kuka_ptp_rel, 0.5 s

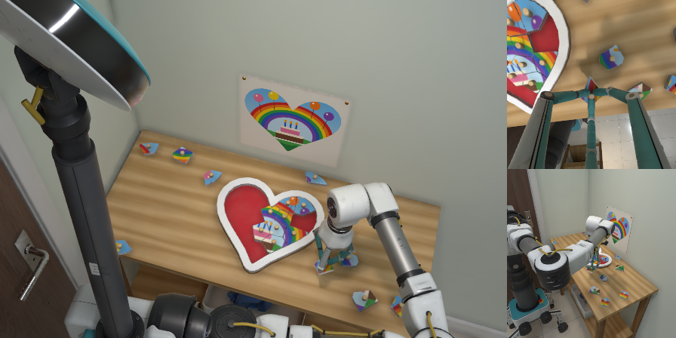R joints 91 89 -80 117 -86 93 -16, 393 -385 73, -1 4 -100, -72 -69 -2, 8, tips 0 -10 198, 9 5 199, -10 5 199. Torso joints 253. Base. Camera -310 -299 1472, 56 9 -82, 19 -98 2

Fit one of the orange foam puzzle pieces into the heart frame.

PTP_REL {A1 7.19, A2 -8.47, A3 -7.82, A4 -3.96, A5 -1.71, A6 -1.90, A7 49.12}
GRIP(0.0)
SET_torso({t1 2.4})
